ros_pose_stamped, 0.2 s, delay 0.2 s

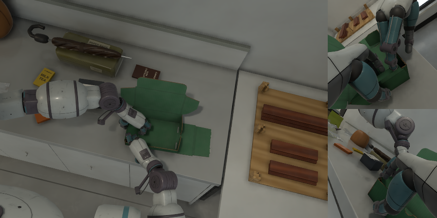R 445 -182 69, 45 29 -85, 71 47 53, 46, tips 21 13 152, 21 105 153, 9 54 93. L 532 -175 48, 1 4 -100, 15 99 4, 50, tips 21 -23 153, 30 -93 154, 6 -94 155. Base. Camera 31 -229 1342, 43 -5 -90, 7 -99 9
right_pose: {position: {x: 0.4451, y: -0.1823, z: 0.0692}, orientation: {x: 0.457, y: 0.846, z: 0.242, w: 0.133}}
right_gripper: {position: 0.0465}
right_thumb: {thumb_x: 0.0213, thumb_y: 0.0128, thumb_z: 0.1523}
right_index: {index_x: 0.0212, index_y: 0.1049, index_z: 0.1529}
right_middle: {middle_x: 0.0085, middle_y: 0.0544, middle_z: 0.0927}
left_pose: {position: {x: 0.5325, y: -0.1747, z: 0.0481}, orientation: {x: 0.075, y: 0.997, z: 0.021, w: 0.003}}
left_gripper: {position: 0.0503}
left_thumb: {thumb_x: 0.0215, thumb_y: -0.0228, thumb_z: 0.1532}
left_index: {index_x: 0.0298, index_y: -0.0934, index_z: 0.1543}
left_middle: {middle_x: 0.0055, middle_y: -0.0937, middle_z: 0.1546}
base: {forward: 0.0000, left: 0.0000, turn_left: 0.000}

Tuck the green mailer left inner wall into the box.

right_pose: {position: {x: 0.4442, y: -0.1825, z: 0.0480}, orientation: {x: 0.457, y: 0.846, z: 0.240, w: 0.131}}
right_gripper: {position: 0.0352}
right_thumb: {thumb_x: 0.0217, thumb_y: 0.0131, thumb_z: 0.1520}
right_index: {index_x: 0.0210, index_y: 0.1017, index_z: 0.1534}
right_middle: {middle_x: 0.0085, middle_y: 0.0543, middle_z: 0.0920}
left_pose: {position: {x: 0.5321, y: -0.1733, z: 0.0477}, orientation: {x: 0.075, y: 0.997, z: 0.021, w: 0.003}}
left_gripper: {position: 0.0505}
left_thumb: {thumb_x: 0.0217, thumb_y: -0.0223, thumb_z: 0.1532}
left_index: {index_x: 0.0298, index_y: -0.0934, index_z: 0.1553}
left_middle: {middle_x: 0.0056, middle_y: -0.0941, middle_z: 0.1546}
